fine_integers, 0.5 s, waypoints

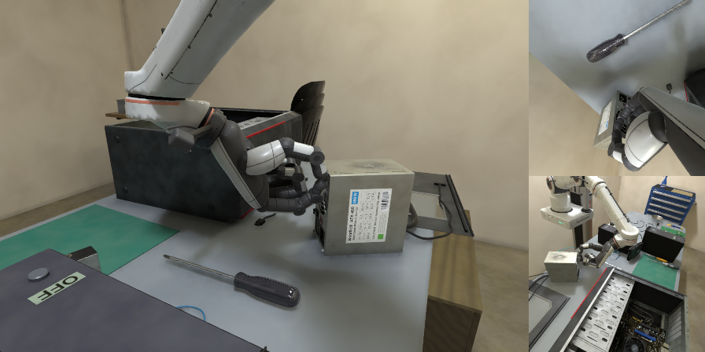R 421 464 142, 50 -86 0, 21 12 -97, 0, tips 24 54 154, 26 76 156, 9 63 95, -14 59 85, -30 57 77. Camera -50 318 314, 82 46 -33, 49 -87 -1
42055,46376,14231,-2658,18839,-17682,0,2407,5400,15419,2635,7614,15618,932,6263,9540,-1427,5856,8473,-3038,5731,7669

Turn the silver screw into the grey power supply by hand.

42053,46373,14431,3905,16755,-12383,0,2462,5667,15306,2651,7412,15524,932,6263,9340,-1429,5970,8263,-3038,5831,7569
